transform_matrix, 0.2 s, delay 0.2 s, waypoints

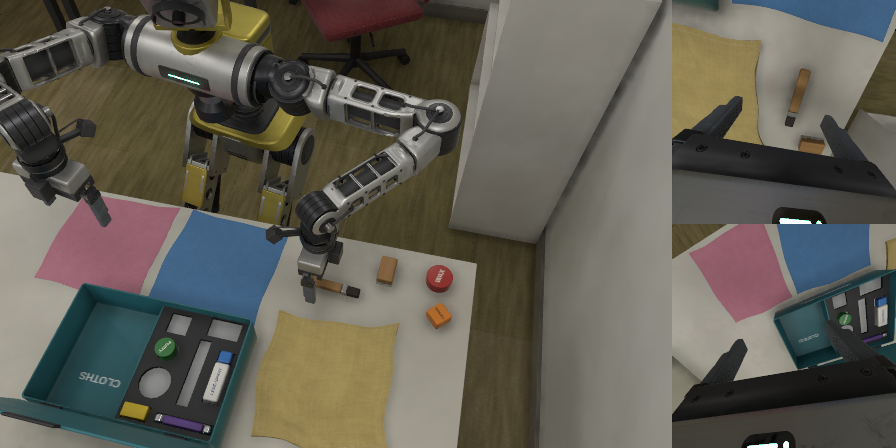R 458 -16 310, 0 0 -100, 0 100 0, 110. L 307 384 107, 1 0 -100, -99 -10 -1, 109. Base. Camera 833 647 1132, -52 -22 -82, -39 92 0
right matrix: -1.000 0.000 -0.001 0.458 0.000 1.000 0.000 -0.016 0.001 0.000 -1.000 0.310; gripper: 0.110
left matrix: 0.100 -0.995 0.009 0.307 -0.995 -0.100 -0.001 0.384 0.002 -0.009 -1.000 0.107; gripper: 0.109
base: 0.000 0.000 0.000

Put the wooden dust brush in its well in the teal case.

right matrix: -1.000 0.000 0.000 0.458 0.000 1.000 0.000 -0.016 0.000 0.000 -1.000 0.310
left matrix: 0.113 -0.994 -0.003 0.276 -0.993 -0.114 0.027 0.395 -0.028 0.000 -1.000 0.067
